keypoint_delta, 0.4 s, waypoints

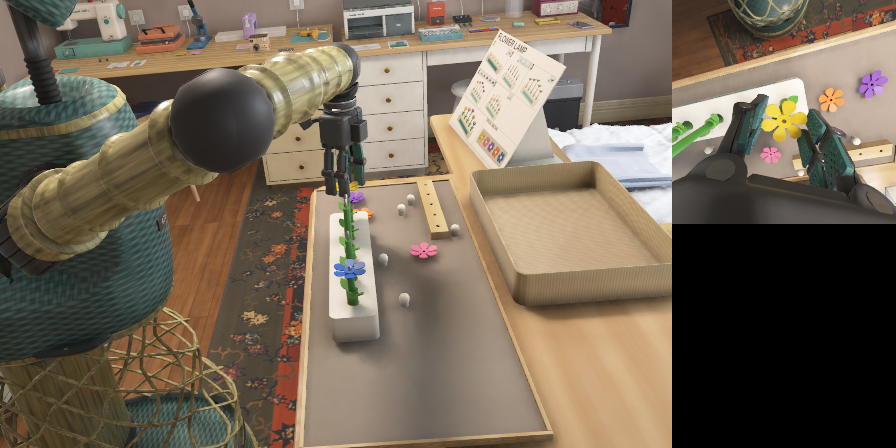R -28 523 1106, -2 100 -3, 50 3 87, 51. Base. Camera 673, -4 49 87, 100 9 0

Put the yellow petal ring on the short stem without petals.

R500508500506500508496499491 B500500500
